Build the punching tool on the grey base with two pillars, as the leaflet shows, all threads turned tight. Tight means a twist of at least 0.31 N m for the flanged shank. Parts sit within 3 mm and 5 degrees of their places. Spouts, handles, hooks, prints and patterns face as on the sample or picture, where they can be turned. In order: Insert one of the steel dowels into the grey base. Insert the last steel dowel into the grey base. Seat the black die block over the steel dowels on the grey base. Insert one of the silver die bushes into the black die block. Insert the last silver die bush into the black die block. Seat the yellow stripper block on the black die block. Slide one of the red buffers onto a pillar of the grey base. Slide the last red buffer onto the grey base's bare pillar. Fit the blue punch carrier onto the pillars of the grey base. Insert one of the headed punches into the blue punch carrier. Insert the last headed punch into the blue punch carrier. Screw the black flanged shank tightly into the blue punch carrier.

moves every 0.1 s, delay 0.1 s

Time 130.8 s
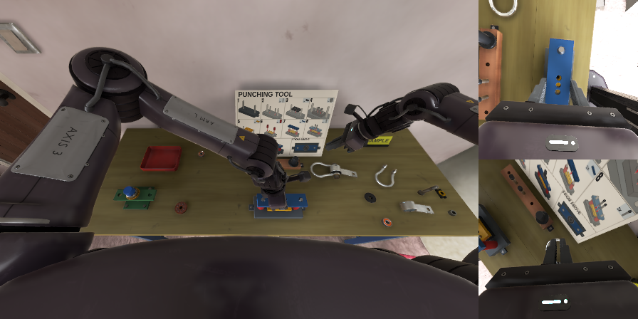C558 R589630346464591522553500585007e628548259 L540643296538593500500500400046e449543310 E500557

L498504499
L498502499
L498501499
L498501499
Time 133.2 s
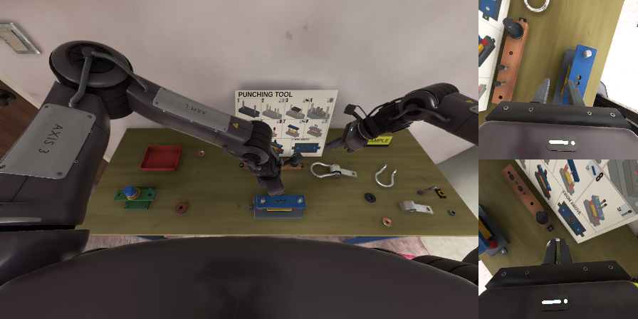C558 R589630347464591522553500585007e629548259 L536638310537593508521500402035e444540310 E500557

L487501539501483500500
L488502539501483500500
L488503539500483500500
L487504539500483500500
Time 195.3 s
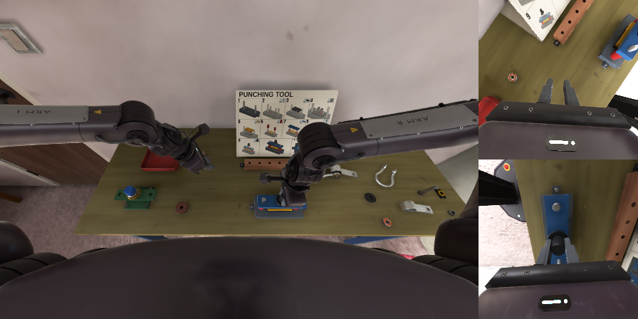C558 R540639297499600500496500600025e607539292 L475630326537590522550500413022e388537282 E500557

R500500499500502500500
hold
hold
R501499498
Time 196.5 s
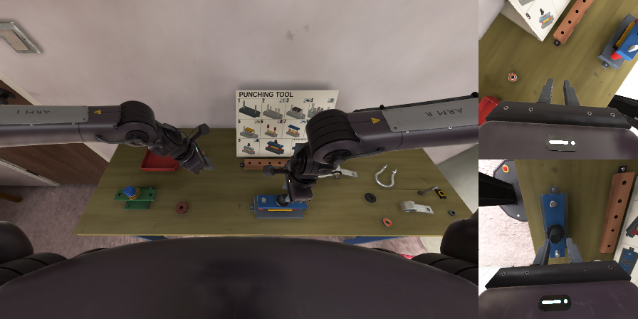C558 R542628299500600503498497600033e609535288 L475630326537590522550500413022e388537281 E500557

R533479530508500499500e521486468
R539488536508500499500e522499469
R540496537509500499500
R536504533508500498500
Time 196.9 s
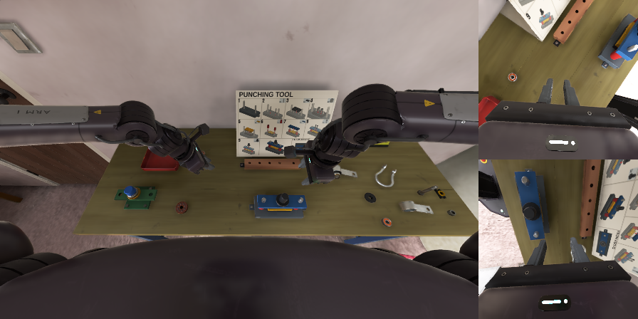C558 R556620313501599516498484599048e619530275 L475630326537590522550500413022e388537282 E500557

R529509527507500498500
R519510518506500499500
R510509509
R503505503502500500500
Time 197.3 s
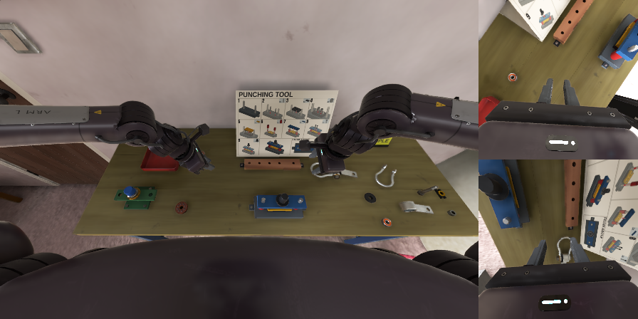C558 R567624323502597525498475597048e624536267 L475630326537590522550500413022e387537281 E500557

R500502500
hold
hold
hold
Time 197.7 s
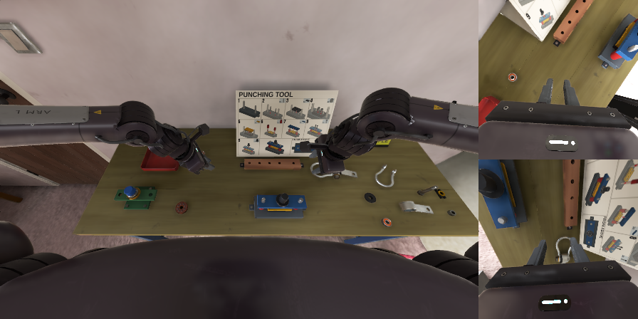C558 R568625324502597526498474597048e625538267 L475630326537590522550500413022e387537281 E500557

hold
hold
hold
hold
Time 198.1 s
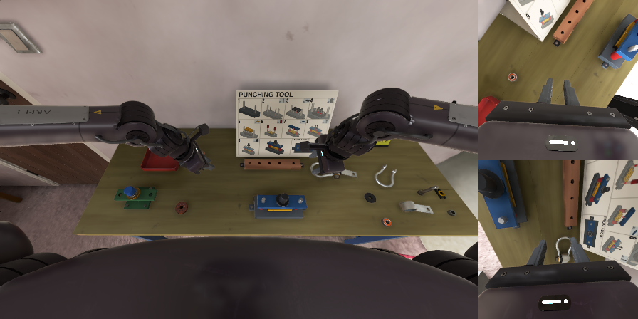C558 R568625324502597526498474597048e625538267 L475630326537590522550500413022e387537281 E500557

hold
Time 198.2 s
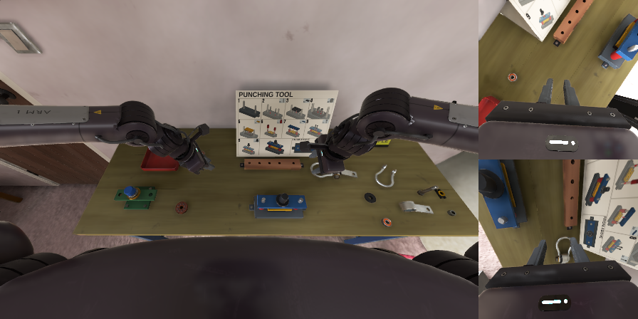C558 R568625324502597526498474597048e625538267 L475630326537590522550500413022e387537281 E500557

hold
hold
hold
hold
hold
hold
R500499499
done
